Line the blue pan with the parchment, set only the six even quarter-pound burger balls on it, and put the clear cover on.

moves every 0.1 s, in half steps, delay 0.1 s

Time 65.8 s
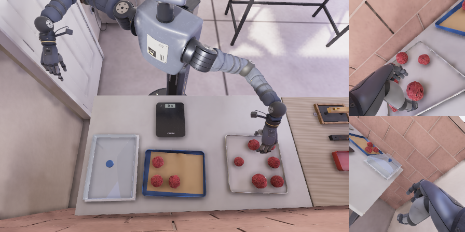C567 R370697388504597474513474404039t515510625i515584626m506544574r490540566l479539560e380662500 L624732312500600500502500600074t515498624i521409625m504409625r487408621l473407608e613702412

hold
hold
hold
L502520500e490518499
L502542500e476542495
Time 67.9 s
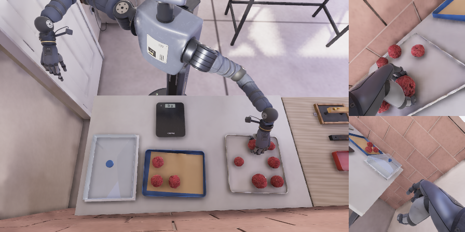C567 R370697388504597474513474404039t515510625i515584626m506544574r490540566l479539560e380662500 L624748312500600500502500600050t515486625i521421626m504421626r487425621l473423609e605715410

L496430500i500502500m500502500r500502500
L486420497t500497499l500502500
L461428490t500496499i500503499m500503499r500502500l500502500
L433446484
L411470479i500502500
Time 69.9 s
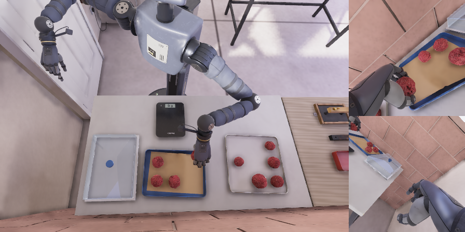C567 R370697388503597474513474404039t515510625i515584626m506544574r490540566l479539560e380662500 L537727292500600500502500600045t515484625i521424625m504424625r487429622l473428609e607698354

L423502482e429542444
L419514481
L423526484
L450536491
L480534497
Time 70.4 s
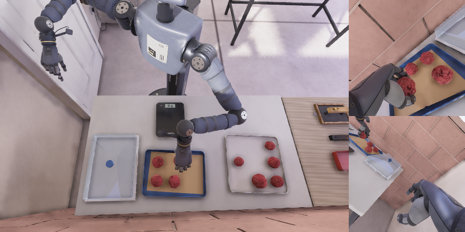C567 R370697388504597475513474404039t515510625i515584626m506544574r490540566l479539560e380662500 L516730286500600500501500600045t515484625i521424625m504424625r487429622l473428609e589707339

L498520500
hold
hold
hold
L500518500
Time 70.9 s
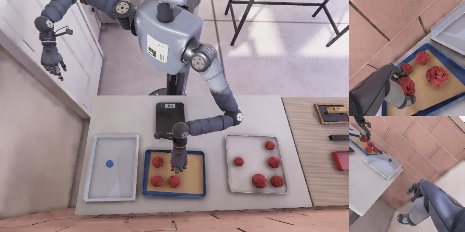C567 R370697388504597474513474404039t515510625i515584626m506544574r490540566l479539560e380662500 L513735286500600500502500600045t515484625i521424625m504424625r487429622l473428609e587710339

L502534502
L502542502
L500540500
L500534500
L500528500t500498500
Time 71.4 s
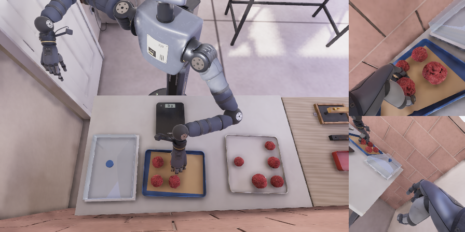C567 R370697388504597474513474404039t515510625i515584626m506544574r490540566l479539560e380662500 L513744286500600500502500600045t515484625i521424625m504424625r487429622l473428609e587712342

L500514500t499502500i500497500m500498500r500496500l499496501
Lt499507500i500491500m500491500r500488500l499489501
Lt500511500i500487500m500487500r501483500l500483499
Lr501486500l501488499
hold
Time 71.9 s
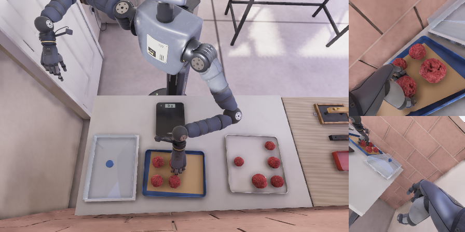C567 R370697388504597474513474404039t515510625i515584626m506544574r490540566l479539560e380662500 L513747286500600500502500600064t515492625i521414626m504414625r487415622l472413610e587713343

Ll500498499
Ll500498499
hold
hold
L500476500t500502500i500498500m500498500r500497500l499495498
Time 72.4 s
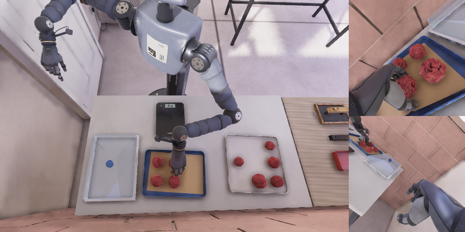C567 R370697388504597474513474404039t515510625i515584626m506544574r490540566l479539560e380662500 L513747286500600500502500600070t515496625i521411625m504411625r488411622l474412609e587713343

L502450500
L504424498
L516416497
L548434493
L583462489e575432520
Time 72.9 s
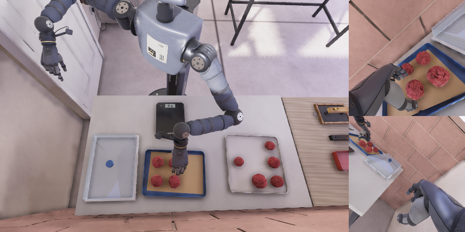C567 R370697388504597474513474404039t515510625i515584626m506544574r490540566l479539560e380662500 L515733286500600500502500600073t515497625i521409625m504409625r488408622l473411609e588709339

L601484486e588430543
L603496484e567470560
L605502484e544508571
L607504482e532524574
L609504482
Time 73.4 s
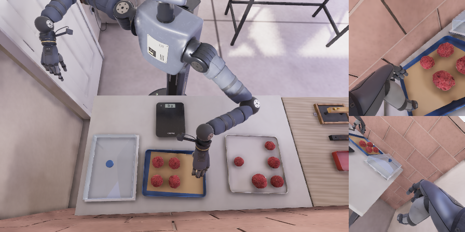C567 R370697388504597474513474404039t515510625i515584626m506544574r490540566l479539560e380662500 L540728282499600500502500600073t515497625i521409625m504409625r488408622l474411609e606699352

L613504482
L613504482
L611502482
L609502482
L607504482
